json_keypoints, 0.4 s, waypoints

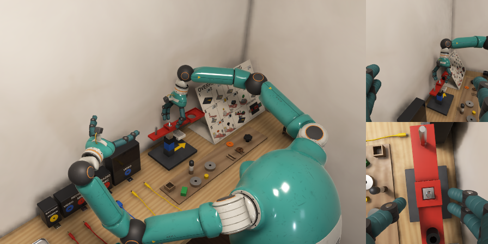R 599 -48 210, 3 30 -95, 100 -6 2, 58, tips 0 -38 145, 12 37 146, -12 37 147. L 466 344 472, 50 -87 -7, -87 -49 -12, 126, tips 0 75 145, 12 -74 147, -12 -74 147. Base. Camera -394 899 1297, 55 -56 -62, -70 -71 2
{"right": {"points": [594.5, -83.7, 324.9, 559.8, -46.1, 209.6, 637.5, -50.5, 211.1], "thumb": [0.0, -38.1, 145.4], "index": [11.5, 37.0, 146.4], "middle": [-11.5, 36.8, 146.6]}, "left": {"points": [406.0, 447.4, 480.4, 402.3, 308.0, 463.7, 528.8, 379.2, 480.6], "thumb": [0.0, 75.1, 145.4], "index": [11.5, -74.1, 146.5], "middle": [-11.5, -74.1, 146.5]}, "base": [0.0, 0.0, 0.000]}

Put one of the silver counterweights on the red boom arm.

{"right": {"points": [537.9, -157.5, 350.0, 517.9, -95.3, 237.7, 606.5, -140.4, 241.0], "thumb": [0.0, -48.9, 145.4], "index": [11.5, 47.5, 146.3], "middle": [-11.5, 47.7, 146.6]}, "left": {"points": [405.8, 446.9, 480.5, 402.1, 307.5, 463.7, 528.6, 378.7, 480.5]}, "base": [-0.1, 0.0, 0.000]}
